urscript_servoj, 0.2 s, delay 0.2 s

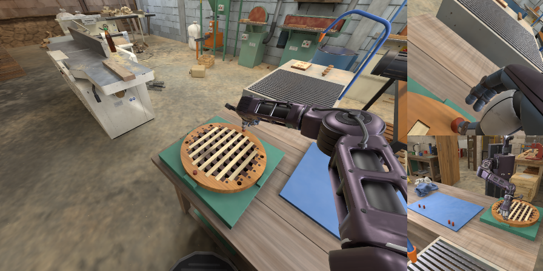R joints 94 30 -109 75 55 -71 102, 655 -193 94, 11 3 -99, 73 -68 6, 22, tips 13 22 105, 20 57 105, 5 56 105, -8 34 55, -18 33 50. Torso joints 593. Base. Camera 133 -1 538, 71 1 -70, 2 -100 0
servoj([1.6321, 0.5214, -1.9076, 1.3024, 0.9590, -1.2377, 1.7763])
rq_move(187)
set_thumb([0.013, 0.022, 0.105])
set_index([0.020, 0.057, 0.105])
set_middle([0.005, 0.056, 0.105])
set_ring([-0.008, 0.034, 0.055])
set_little([-0.018, 0.033, 0.050])
set_torso([0.593])
set_base([0.000, 0.000, 0.0000])

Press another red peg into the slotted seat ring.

servoj([1.6066, 0.5181, -1.9109, 1.3211, 0.9324, -1.2385, 1.8135])
rq_move(222)
set_thumb([0.013, 0.027, 0.105])
set_index([0.020, 0.051, 0.105])
set_middle([0.005, 0.050, 0.105])
set_base([0.000, 0.000, -0.0003])
